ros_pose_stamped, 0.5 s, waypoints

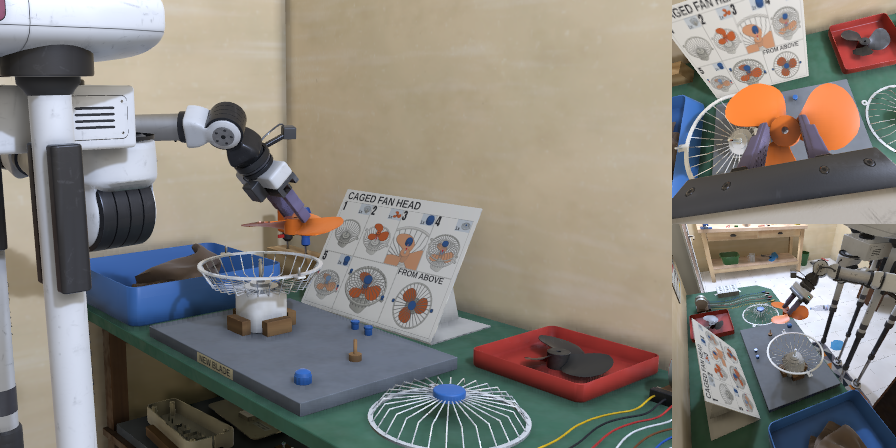R 663 141 284, 66 1 -75, 3 -100 1, 41. Base. Camera -232 -1105 530, 61 77 -17, 78 -62 0
pose: {position: {x: 0.6633, y: 0.1412, z: 0.2838}, orientation: {x: -0.937, y: -0.014, z: -0.350, w: 0.000}}
gripper: {position: 0.0409}
base: {forward: 0.0000, left: 0.0000, turn_left: 0.000}

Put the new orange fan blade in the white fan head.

pose: {position: {x: 0.6809, y: 0.2894, z: 0.2200}, orientation: {x: -0.937, y: -0.015, z: -0.350, w: 0.002}}
gripper: {position: 0.0309}
